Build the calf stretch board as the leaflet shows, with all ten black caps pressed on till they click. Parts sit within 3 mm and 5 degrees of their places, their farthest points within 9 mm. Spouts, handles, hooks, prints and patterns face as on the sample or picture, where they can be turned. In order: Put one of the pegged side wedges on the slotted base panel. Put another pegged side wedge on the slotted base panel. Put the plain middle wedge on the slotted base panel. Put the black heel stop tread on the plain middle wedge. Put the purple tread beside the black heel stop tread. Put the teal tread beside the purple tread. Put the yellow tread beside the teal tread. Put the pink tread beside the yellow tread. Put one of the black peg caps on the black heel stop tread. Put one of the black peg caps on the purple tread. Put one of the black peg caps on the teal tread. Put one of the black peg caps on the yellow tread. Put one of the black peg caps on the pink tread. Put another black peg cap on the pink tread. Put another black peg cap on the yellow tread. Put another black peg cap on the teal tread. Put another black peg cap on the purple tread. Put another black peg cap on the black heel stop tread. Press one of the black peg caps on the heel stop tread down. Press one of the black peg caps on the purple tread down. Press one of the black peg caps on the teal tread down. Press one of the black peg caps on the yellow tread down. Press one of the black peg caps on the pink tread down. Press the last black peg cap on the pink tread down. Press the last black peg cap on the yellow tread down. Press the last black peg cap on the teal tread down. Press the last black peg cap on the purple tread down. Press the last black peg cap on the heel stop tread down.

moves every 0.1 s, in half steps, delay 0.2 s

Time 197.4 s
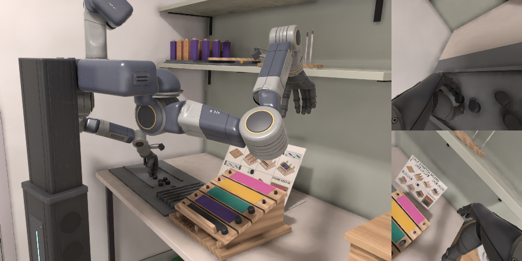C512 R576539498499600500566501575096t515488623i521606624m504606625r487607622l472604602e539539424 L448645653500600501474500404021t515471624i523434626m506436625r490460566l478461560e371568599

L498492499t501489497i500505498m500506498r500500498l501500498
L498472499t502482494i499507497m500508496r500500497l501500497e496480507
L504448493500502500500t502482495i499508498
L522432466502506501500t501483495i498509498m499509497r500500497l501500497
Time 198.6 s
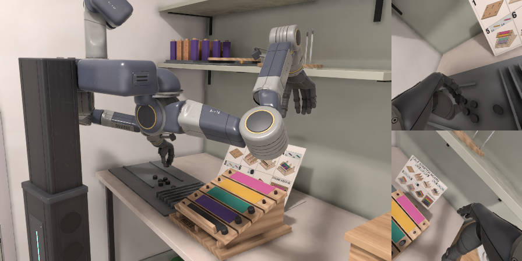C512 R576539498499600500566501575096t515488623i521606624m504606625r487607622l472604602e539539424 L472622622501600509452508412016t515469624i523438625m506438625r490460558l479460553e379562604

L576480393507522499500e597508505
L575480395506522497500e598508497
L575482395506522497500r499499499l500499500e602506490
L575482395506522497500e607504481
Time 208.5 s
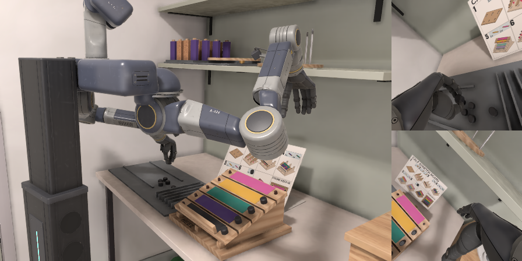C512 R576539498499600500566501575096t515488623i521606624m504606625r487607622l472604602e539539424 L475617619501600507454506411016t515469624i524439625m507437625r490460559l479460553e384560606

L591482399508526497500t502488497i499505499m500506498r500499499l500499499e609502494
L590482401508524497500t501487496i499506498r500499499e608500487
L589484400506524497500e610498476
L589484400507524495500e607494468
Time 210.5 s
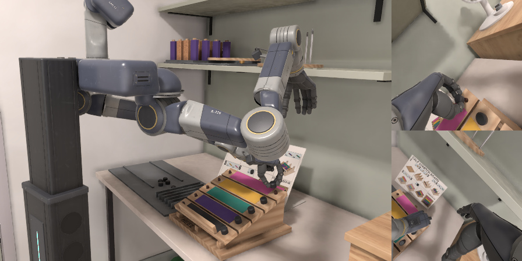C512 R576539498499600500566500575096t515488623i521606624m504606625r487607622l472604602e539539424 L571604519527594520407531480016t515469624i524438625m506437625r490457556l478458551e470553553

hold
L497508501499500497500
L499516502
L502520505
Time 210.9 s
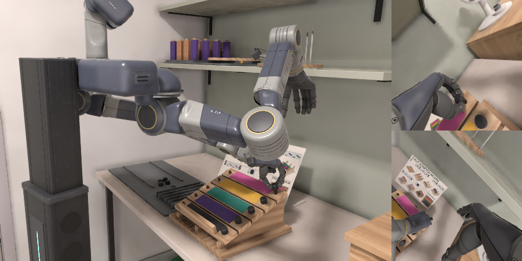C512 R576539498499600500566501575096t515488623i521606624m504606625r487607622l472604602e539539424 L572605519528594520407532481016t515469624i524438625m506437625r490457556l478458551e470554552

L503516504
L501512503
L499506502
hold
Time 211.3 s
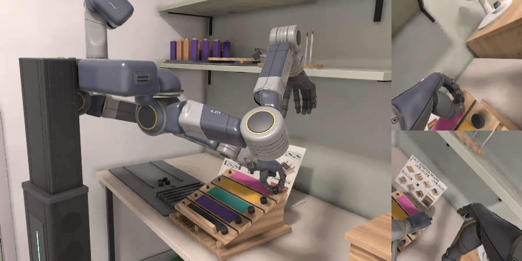C512 R576539498499600500566501575096t515488623i521606624m504606625r487607622l472604602e539539424 L573609520529594519408533480016t515469624i524438625m506437625r490457556l478458551e470556551

hold
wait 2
L497502501t501489497i499505499m500505498
Lt500496499i500502499m500502499
Lt500501500i500499500m500499500
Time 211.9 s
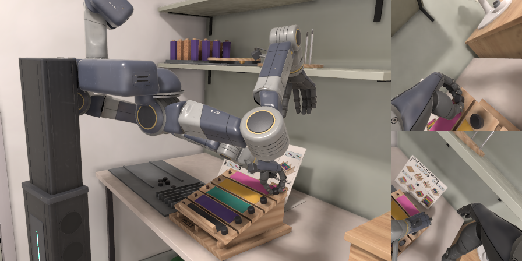C512 R576539498499600500566500575096t515488623i521606624m504606625r487607622l472604602e539539424 L573610520529594519408533480016t515469624i524438625m506437625r490457556l478458551e470556551

L497500501t500502500i500498500m500498500
Lt500503500i500497500m500497500
L496498500t500504500i500496500m500496500
L496494500500500500500t500505500i500494500m500495500r500502504l501502503
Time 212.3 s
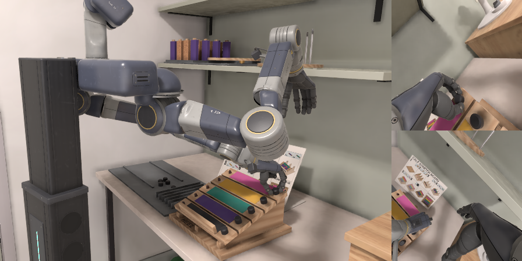C512 R576539498499600500566500575096t515488623i521606624m504606625r487607622l472604602e539539424 L573610520529594519408533480019t515470624i524437625m506435625r490457556l478458551e470556551

L494486499t500504500r500501504l500501503
L483470498r500502507l500501504
L470460505499498502500i499499500l500501502
L445464532498496504500t500501500r500500504l501502504e487484563
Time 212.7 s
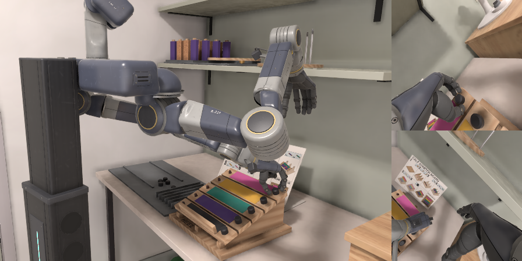C512 R576539498499600500566501575096t515488623i521606624m504606625r487607622l472604602e539539424 L573610520529594519407533480030t515475624i524431625m507430625r490459559l478459553e470556551

L420476562495492506500r500500502e468490596
L407492582494490508500r500500502l501501503e455500603
L404502589493490510500r500500502e444508599
L403508591494490511500e433514594
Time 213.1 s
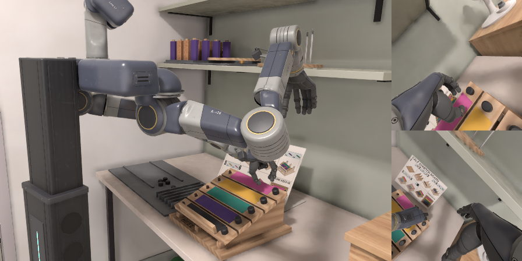C512 R576539498499600500566500575096t515488623i521606624m504606625r487607622l472604602e539539424 L562603526526595519408530477032t515476624i523430625m507430625r490459564l478461557e466553565

L403512591495490509500l500500501e425514587
L405514590494488508500e420510580
L406516593493488510500e412508574
L406516593493490510500e405510565
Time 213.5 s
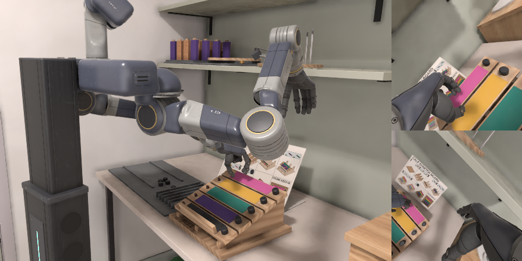C512 R576539498499600500566501575096t515488623i521606624m504606625r487607622l472604602e539539424 L541604546519597516408524469032t515477624i523430625m507430625r490460566l479461559e451556586

L406516593493490510500e400506558
L406518593492488507500e395502549
L407518591492488507500e388502541
L407520591492490507500e388500529
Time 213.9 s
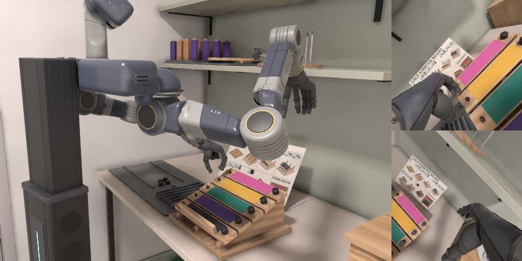C512 R576539498499600500566500575096t515488623i521606624m504606625r487607622l472604602e539539424 L524607563513598512409517461032t515477624i523430625m507430625r490459566l478461560e430558601

L409524592494490508500e385498521
L410528590494490508500e388496511
L411536589492490507500e394496501
L414548586492490507500e403500492
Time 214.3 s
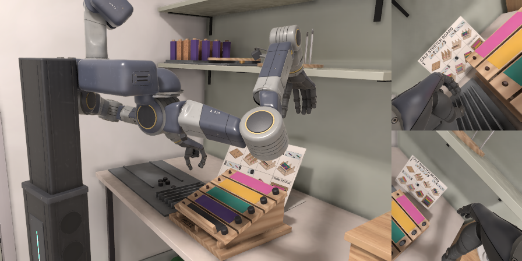C512 R576539498499600500566500575096t515488623i521606624m504606625r487607622l472604602e539539424 L504611583508599507412510453032t515477624i523430625m507430625r490459566l478461560e405558608

L421560578493490505500e417506486
L440578559495492504500e446522483
L463590537496494503500e474536482
L483578516e495538484
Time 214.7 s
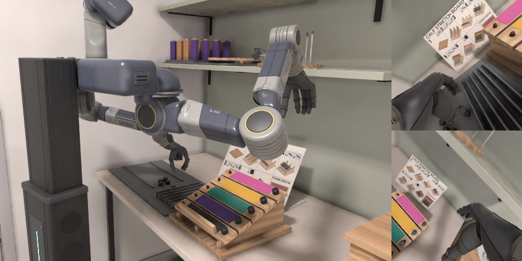C512 R576539498499600500566500575096t515488623i521606624m504606625r487607622l472604602e539539424 L483623604502600501416502445032t515477624i523430625m507430625r490459566l478461560e383558607

L494556503e504532488
L498528499
L499508497
hold
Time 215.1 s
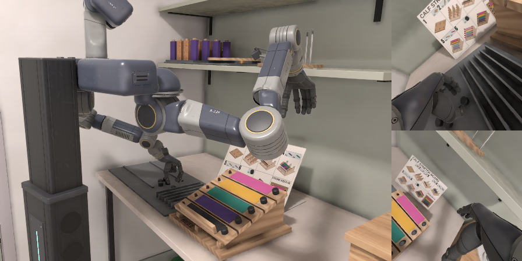C512 R576539498499600500566501575096t515488623i521606624m504606625r487607622l472604602e539539424 L478639609501600499418500443032t515477624i523430625m507430625r490459566l478461560e380565603

L498498499
L498500499
L500512500502500501500
L500524500
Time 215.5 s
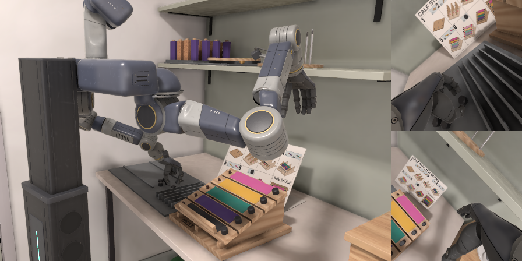C512 R576539498499600500566500575096t515488623i521606624m504606625r487607622l472604602e539539424 L478640609501600499418500443032t515477624i523430625m507430625r490459566l478461560e380566603

L498524499
L497516501
L497508501
hold
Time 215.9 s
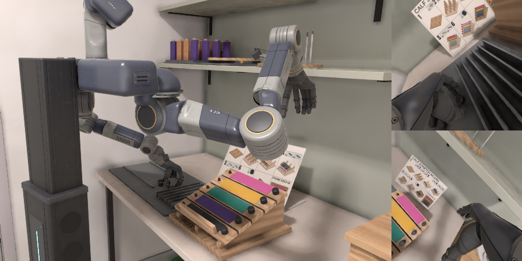C512 R576539498499600500566501575096t515488623i521606624m504606625r487607622l472604602e539539424 L478645609500600500418500443032t515477624i523430625m507430625r490459566l478461560e381569602

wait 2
L498498499t500492500i500505500m500508500
L498496499t500491500m500510500
L498498499t500496500i500505500m500505500
Lt500499500i500505500
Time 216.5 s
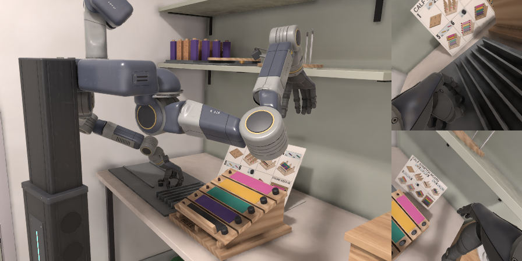C512 R576539498499600500566500575096t515488623i521606624m504606625r487607622l472604602e539539424 L478645609500600500418500443029t515475624i523431625m507431625r490459566l478461560e381570602

Lt500496499i500502500m500503499
L498492499t502484495i499507498m499509497r500500497l501499498
L502470496t502480493i499508497m499510496
L510446489501500498500t502483494i499507497r500500497l501499497e507474513
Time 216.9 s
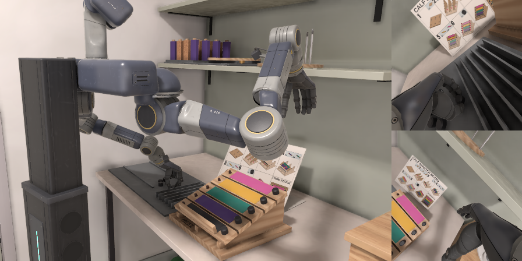C512 R576539498499600500566500575096t515488623i521606624m504606625r487607622l472604602e539539424 L478645609500600500418500443020t515471624i524437626m507436625r490459566l478461560e381570602

L539428469505500494500t501484495i499508497m500509497r500500497e527482514
L567420449507500490500t501486496l501500498e553498512
L584422434509502487500t501485496r500500497l500500498e575508508
L593428429510500485500t501486496m500508497l500500498e590512504
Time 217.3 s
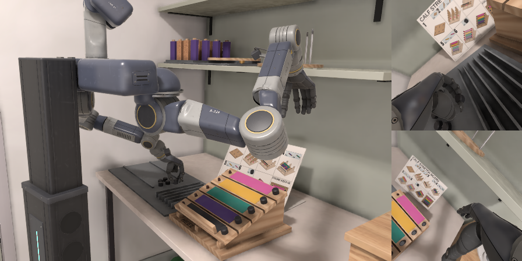C512 R576539498499600500566500575096t515488623i521606624m504606625r487607622l472604602e539539424 L482635606502600502418503443016t515468623i524437625m506438625r490459563l479460556e383566604

L597432427510500485500i499507498r500499497l500500498e605510498
L598436425510500485500t500486496i499506498m500507497l500499498e611506490
L598440425510500485500t500487496r500499497l500499498e616498482
L598442425511500483500l500499498e616494473
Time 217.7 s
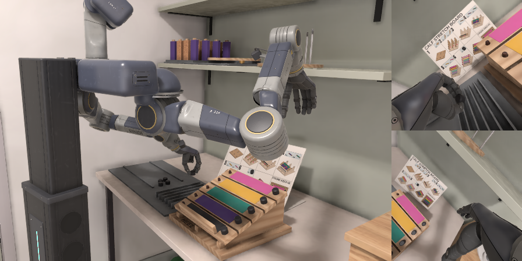C512 R576539498499600500566501575096t515488623i521606624m504606625r487607622l472604602e539539424 L503619591512599509418515444016t515469624i524437625m506438625r490459560l479460554e402568605

L596448428511500483500t500488497i499506499r500499498e612490464
L590458436510500485500l500499499e600488460
L568482457507500490500r500499499e570494465
L543506478504502493500t500486496i499506498e538502475
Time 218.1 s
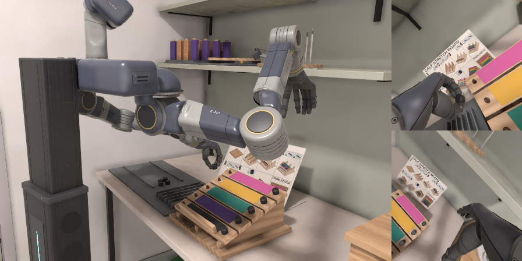C512 R576539498499600500566501575096t515488623i521606624m504606625r487607622l472604602e539539424 L525607576523596516421528446017t515469624i524437625m507438625r490458557l478459552e427567599

L519510494t500485495
Lt500489497i499504499m499505498
L496500500t500490497
hold
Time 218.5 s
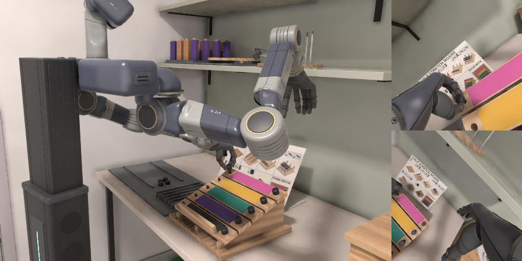C512 R576539498499600500566500575096t515488623i521606624m504606625r487607622l472604602e539539424 L537606570528594520422534447016t515469624i524437625m507438625r490458556l478458551e438566594

Lm500505498
hold
L497502501
L500508504500498500500
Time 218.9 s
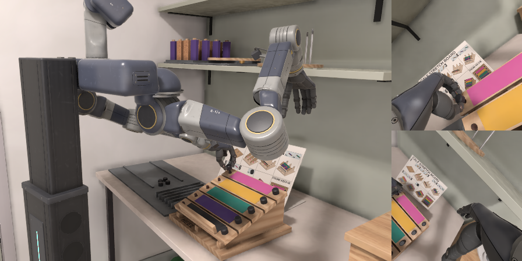C512 R576539498499600500566500575096t515488623i521606624m504606625r487607622l472604602e539539424 L537606570528594520422534447017t515469624i523437625m506438625r490458556l478458551e437566594

L502514505
L503518504
L501516503
L500510500
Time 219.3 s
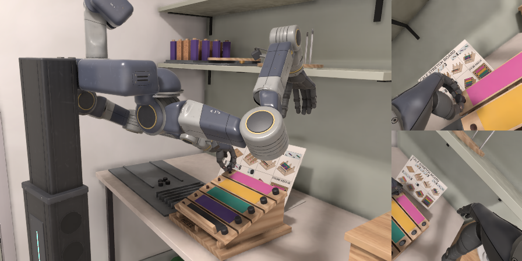C512 R576539498499600500566500575096t515488623i521606624m504606625r487607622l472604602e539539424 L537608570528594520423534447017t515469624i523437625m506438625r490458556l478458551e438567593

L500504500
hold
Lt500489497i499505498m500506498
Lt500490497
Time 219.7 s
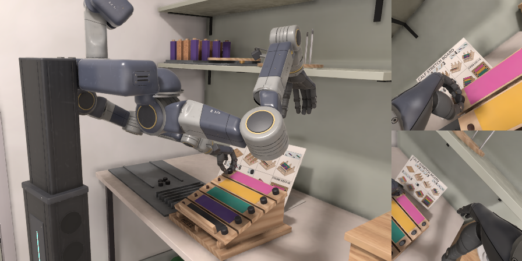C512 R576539498499600500566500575096t515488623i521606624m504606625r487607622l472604602e539539424 L538610571528594520423534447017t515469624i523437625m506438625r490458556l478458551e438568592

hold
Lt500495499i500502500m500503499
Lt500499500i500500501m500500501
Lt500501500i500498500m500498500
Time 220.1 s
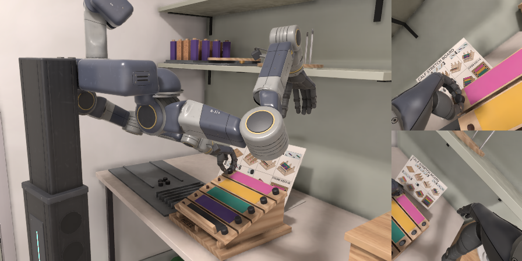C512 R576539498499600500566500575096t515488623i521606624m504606625r487607622l472604602e539539424 L538610571528594520423534447017t515469624i523437625m506438625r490458556l478458551e438568592

Lt500502500i500497500m500497500
Lt500504500i500496500m500496500
Lt500506500i500495500m500493500r500501502l500501501
L496496500m500495500r500503503l500500503
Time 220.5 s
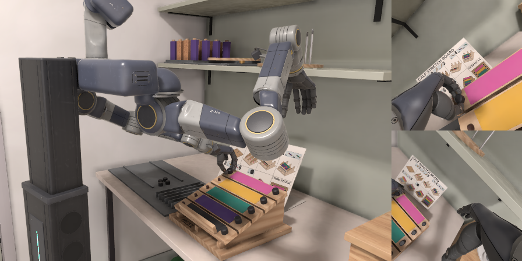C512 R576539498499600500566500575096t515488623i521606624m504606625r487607622l472604602e539539424 L538610571528594520423534447021t514471624i523435625m506436625r490458556l478458551e438568592

L494492499r500502506l500501504
L489480499t501501500r500501504l501503504
L479466501499502502500r500500503l501502505
L457468518498504504500r500500502e466484530
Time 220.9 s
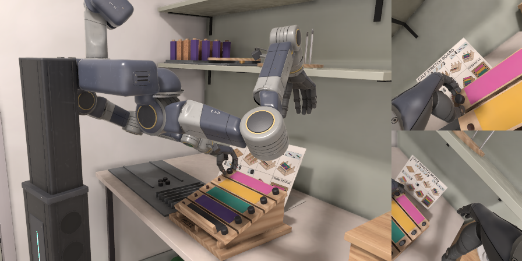C512 R576539498499600500566501575096t515488623i521606624m504606625r487607622l472604602e539539424 L538610571528594520423534447032t514477624i523430625m506430626r490460559l478459554e437568592

L428488551496508507500r500500502e425488549
L409510574494512511500r500500502l500500502e391494553
L404524585493514510500r500500502e375494545
L404532588492514511500r500500502e377488533
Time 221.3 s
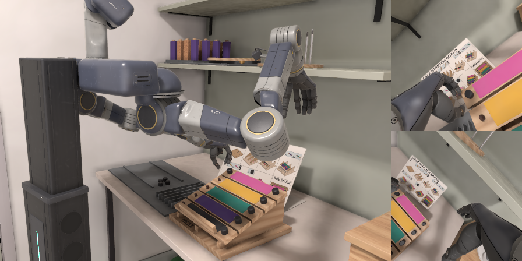C512 R576539498499600500566500575096t515488623i521606624m504606625r487607622l472604602e539539424 L529605575526595518420531449032t515477624i523430625m506430626r490460563l479461558e429566599

L409536588494512512500e384480523
L412540587494512512500e392468516
L410542586494512512500e404458511
L411542589494512512500e418450507
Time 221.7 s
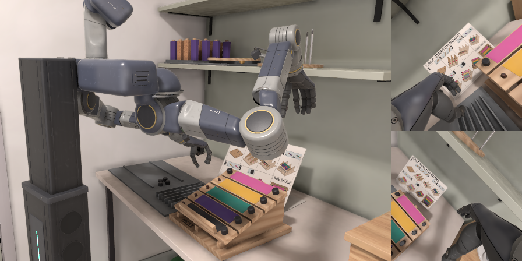C512 R576539498499600500566500575096t515488623i521606624m504606625r487607622l472604602e539539424 L511611592520597511414523455032t515477624i523430625m506430626r490460565l478461560e402563607

L412544587494514512500e438436506
L415544584496514512500e461428506
L422542576497512510500e481432506
L426540572497510510500e487454502
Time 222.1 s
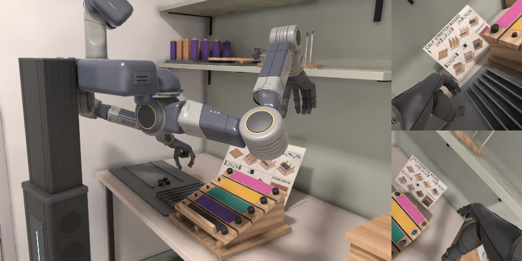C512 R576539498499600500566500575096t515488623i521606624m504606625r487607622l472604602e539539424 L489622613511599504407511464032t515477624i523430625m506430626r490460566l478461560e383553608

L429542571497508510500e480502494
L434544565497508510500e469542486
L453544543496508507500e482556486
L474540520498506504500e494546490
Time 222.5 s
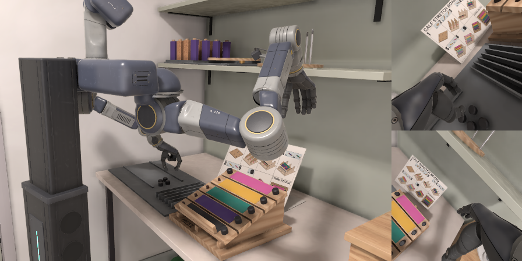C512 R576539498499600500566501575096t515488623i521606624m504606625r487607622l472604602e539539424 L472631630503600502404504471032t515477624i523430625m506430626r490460566l478461560e378544608

L488522505e500524496
L496508500e503508499
hold
hold
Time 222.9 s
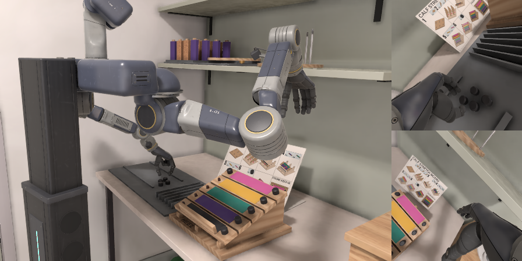C512 R576539498499600500566501575096t515488623i521606624m504606625r487607622l472604602e539539424 L465639636500600500403500474032t515477624i523430625m506430626r490460566l478461560e375553606

L499498497
hold
L501508498
L503526499500502500500
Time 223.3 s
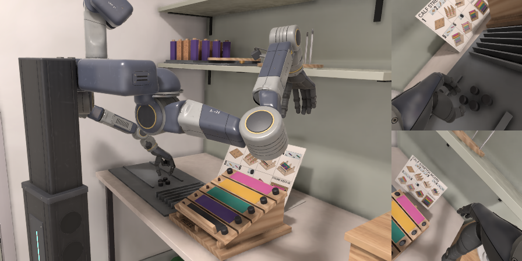C512 R576539498499600500566500575096t515488623i521606624m504606625r487607622l472604602e539539424 L465639636500600500403500474032t515477624i523430625m506430626r490460566l478461560e375553606

L503532499
L500522500
L498510499
hold
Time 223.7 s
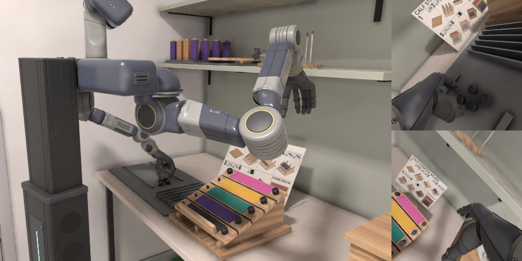C512 R576539498499600500566500575096t515488623i521606624m504606625r487607622l472604602e539539424 L466644636500600500403500475032t515477624i523430625m506430626r490460566l478461560e376557605

L498500499
hold
hold
hold
hold
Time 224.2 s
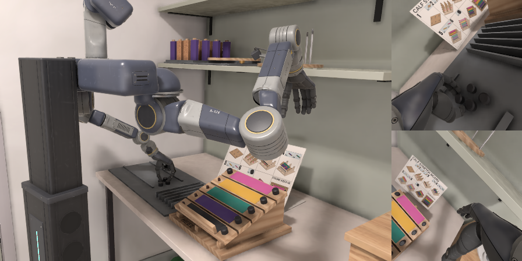C512 R576539498499600500566500575096t515488623i521606624m504606625r487607622l472604602e539539424 L466645636500600500403500475032t515477624i523430625m506430626r490460566l478461560e377558605

L499498497
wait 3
Lt500495500i500505500m500506500
L498498499
Li500505500m500506500
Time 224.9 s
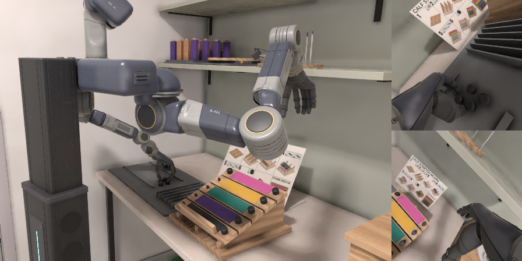C512 R576539498499600500566500575096t515488623i521606624m504606625r487607622l472604602e539539424 L466645636500600500403500475032t515477624i523430625m506430626r490460566l478461560e377558605

Lt500496500i500505500m500505500
Lt500496500i500504500
L499492497t500499500m500501499
L501472494t500491497i500504498m500505497r500500499l501500499
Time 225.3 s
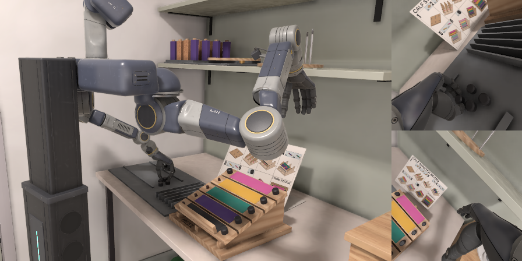C512 R576539498499600500566500575096t515488623i521606624m504606625r487607622l472604602e539539424 L466645636500600500403500475020t515472624i523437626m506437626r490460566l478461560e377558605

L507452486501500498500t501481494i499508497m500510496r500500497l501500497e499460511
L527440462505500496500t502480493m500510496e511438517
L547440432506502492500t501487496i499505498m500508497r500500497l501500497e524428519
L558446415505502491500t501487496i499506498r500500497l501500497e528448515
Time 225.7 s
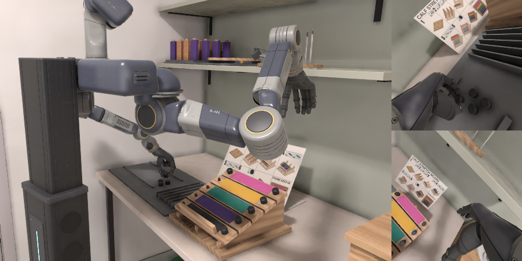C512 R576539498499600500566501575096t515488623i521606624m504606625r487607622l472604602e539539424 L468638634501600501403501475016t515470624i524439625m506438625r490460564l479461558e376553606

L560454412505502491500t501488497i499505499e516504504
L564456407506500489500m499507497r500500497l500500498e509552496
L567458406507500490500t501488497r500500497l500500498
L571458404508500489500l500500498
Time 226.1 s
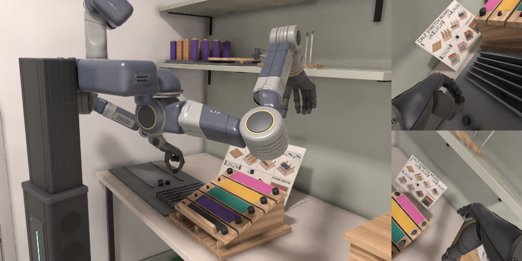C512 R576539498499600500566501575096t515488623i521606624m504606625r487607622l472604602e539539424 L481627616507600505403508477016t516470624i524439625m506438625r490460560l480461555e380544609

L572460402508500489500t500490497r500499498l500499498
L573462400508500489500i499504498m500506497e570558491
L573464400508500489500m500506498e584546490
L571464399508502489500r499499499l500499499e594542484
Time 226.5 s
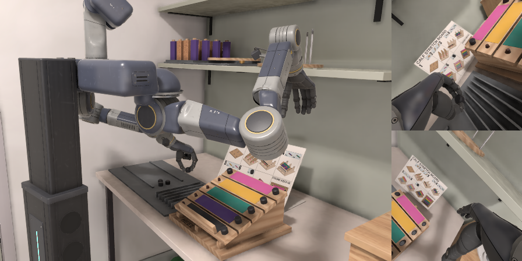C512 R576539498499600500566500575096t515488623i521606624m504606625r487607622l472604602e539539424 L497618595515598511404517478016t516470624i524438625m506438625r491460558l479460552e387560607

L571466399508502489500t501488497i499505499e601534479
L571472404506500488500m500507497r499498499l500499499e604526473
L567478411506500488500l500499499e601520467
L553492433505500491500e578516468
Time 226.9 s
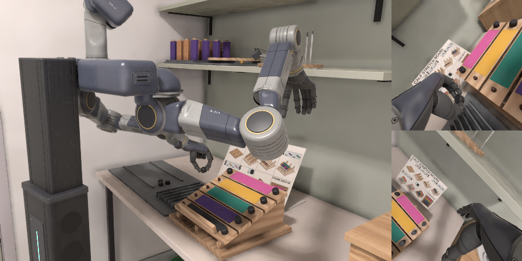C512 R576539498499600500566501575096t515488623i521606624m504606625r487607622l472604602e539539424 L514611573523596516406526480017t516470624i523438625m506438625r490459556l478459551e407569604

L535510464503500495500t500489497r500499500
L516514486
hold
L497500501t500490497i499504499m500506498
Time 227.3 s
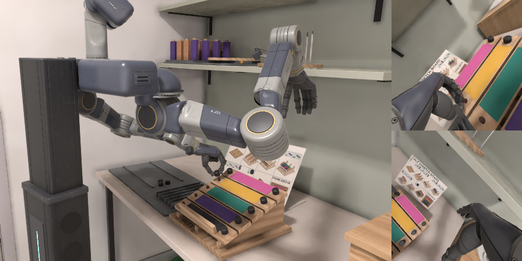C512 R576539498499600500566501575096t515488623i521606624m504606625r487607622l472604602e539539424 L525610561528594519407532480017t516470624i523438625m506438625r490457556l478458551e424572598

hold
hold
hold
L500508504
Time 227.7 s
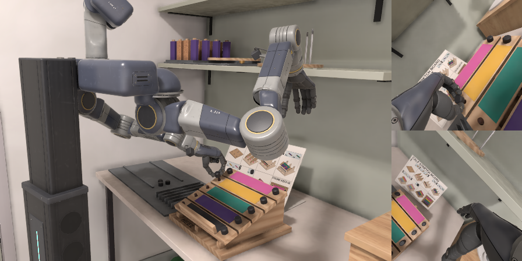C512 R576539498499600500566500575096t515488623i521606624m504606625r487607622l472604602e539539424 L525611561528594519407532481017t515470624i523438625m506438625r490457556l478458551e424573597

L503516508
L503518508
L502516505
L501512503
